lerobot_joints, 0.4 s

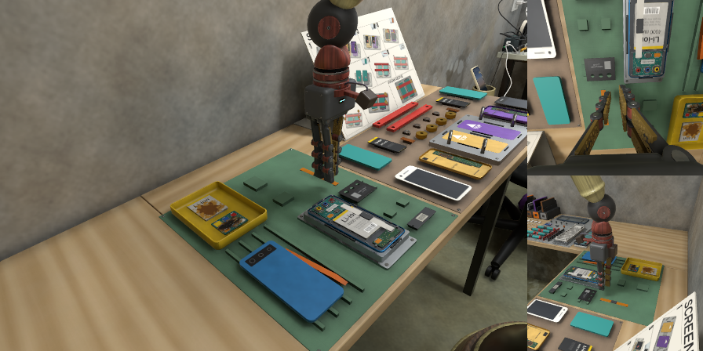R joints -6 34 36 83 3 25 31, 605 63 55, 1 2 -100, 47 88 2, 17. Torso joints 340. Camera 479 691 437, 34 -78 -52, -93 -35 -9
{"j1.pos": -5.7, "j2.pos": 34.1, "j3.pos": 36.5, "j4.pos": 83.3, "j5.pos": 2.5, "j6.pos": 25.1, "j7.pos": 31.2, "grip.pos": 13, "t1.pos": 339.8}

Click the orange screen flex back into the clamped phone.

{"j1.pos": -1.5, "j2.pos": 39.6, "j3.pos": 34.6, "j4.pos": 77.6, "j5.pos": -0.1, "j6.pos": 27.6, "j7.pos": 29.3, "grip.pos": 13, "t1.pos": 339.8}
